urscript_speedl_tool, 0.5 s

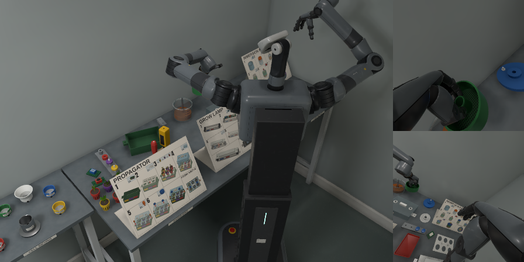R 552 796 1758, 0 100 0, -46 0 89, 96, tips 17 -13 122, 29 106 123, 6 107 125, -18 107 121. L 10 1179 1878, 0 100 1, 58 0 -82, 22, tips 17 -27 123, 25 -66 124, 6 -65 124, -14 -42 57. Base. Camera 1366, -1 64 77, 100 1 0

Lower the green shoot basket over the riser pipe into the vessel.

speedl(in_tool([0.000, 0.000, 0.000, 0.00, 0.00, 0.00]), a=5) # right
rq_move(0) # right
set_thumb([0.000, 0.000, 0.000]) # right
set_index([0.000, 0.000, 0.000]) # right
set_middle([0.000, 0.000, 0.000]) # right
set_ring([0.000, 0.000, 0.000]) # right
speedl(in_tool([-0.165, -0.001, -0.055, 0.00, 0.02, -0.66]), a=5) # left
rq_move(236) # left
set_thumb([0.000, 0.000, 0.000]) # left
set_index([0.000, 0.000, 0.000]) # left
set_middle([0.000, 0.000, 0.000]) # left
set_ring([0.000, 0.000, 0.000]) # left
set_base([0.000, 0.000, 0.000])
